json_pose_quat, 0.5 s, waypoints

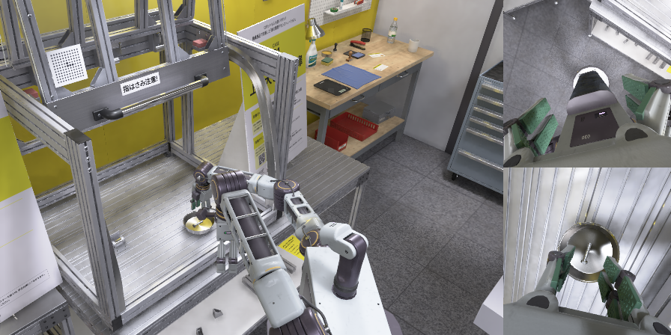R 480 -837 117, 9 -11 -99, -72 68 -14, 52. L 350 -42 625, 0 0 -100, 0 -100 0, 112. Camera 353 877 1555, -5 -82 -57, -100 2 5
{"right": {"position": [0.480, -0.837, 0.117], "rotation": [0.020, -0.391, 0.918, -0.067], "gripper": 0.052}, "left": {"position": [0.350, -0.042, 0.625], "rotation": [0.001, -1.000, 0.000, 0.002], "gripper": 0.112}}

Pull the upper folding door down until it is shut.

{"right": {"position": [0.431, -0.746, 0.269], "rotation": [0.061, -0.366, 0.905, -0.210], "gripper": 0.074}}
